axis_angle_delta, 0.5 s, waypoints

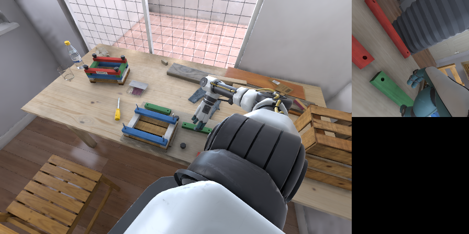R 241 -504 79, 28 12 -95, -39 92 0, 49, tips 15 15 124, 24 79 125, 6 78 125, -10 40 65, -21 39 60. Base. Head -51 54. Camera 36 -63 793, 37 -45 -81, -77 -64 0

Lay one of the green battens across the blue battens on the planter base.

position: 0.1 -0.1 -3.3; rotation: -0.99 0.11 -0.09 0.1; gripper: 3.4; thumb: 0.0 0.8 0.0; index: 0.0 -0.5 0.0; middle: 0.0 -0.5 -0.1; ring: 0.0 0.0 0.0; little: 0.0 0.0 0.0
base: 0.0 0.0 0.0
